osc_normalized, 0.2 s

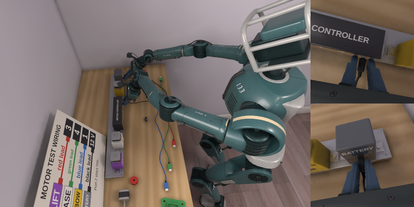R 749 -170 45, 64 32 -70, 45 -89 0, 12. L 661 21 49, 45 22 -87, 45 -89 0, 20. Base. Camera 220 655 936, 24 -59 -77, -94 -35 -2

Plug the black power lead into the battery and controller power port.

[0.000, 0.000, 0.000, 0.000, 0.000, 0.000, 1.00, -0.009, -0.001, -0.005, 0.000, 0.000, 0.000, 0.51, 0.000, 0.000, 0.000]
